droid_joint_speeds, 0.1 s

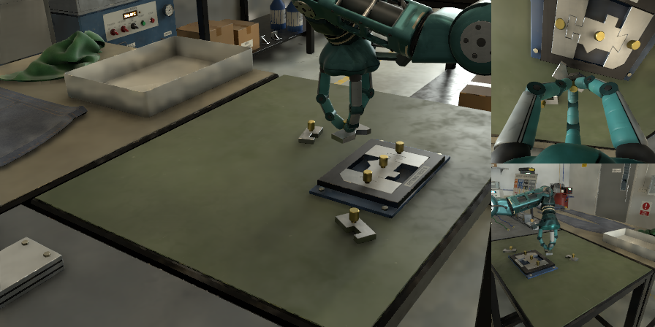R joints 4 17 88 -42 -111 -89, 451 -95 933, -1 0 -100, 33 94 0, 7, tips 0 -11 151, 11 6 152, -10 6 152. Torso joints 811. Base. Camera 51 786 1336, 52 -73 -44, -83 -55 -5

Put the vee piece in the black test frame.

[-0.26, -0.51, 0.52, 0.04, 0.48, -0.56, 0.75, 0.000, 0.000, 0.000, 0.000, 0.000, 0.000, 0.000, 0.000, 0.000, 0.000, 0.000, 0.000, 0.00]
